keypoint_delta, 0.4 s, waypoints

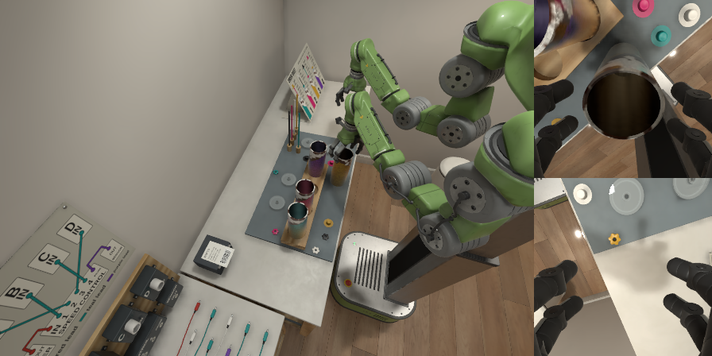R 330 759 952, 0 100 0, -80 0 61, 77, tips 19 -47 146, 18 46 146, -18 46 146, -18 -47 147. L 267 805 692, 0 100 -1, 91 0 41, 84, tips 19 49 146, 18 -51 147, -18 -51 146, -18 51 146. Base. Camera 1022, -7 81 58, 100 8 0

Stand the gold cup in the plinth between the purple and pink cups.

R499500500505500498497500503t500500500i500500500m500500500r500500500 L501521499476499492522500513t500494500i500515500m500512500r500488500 B500500500
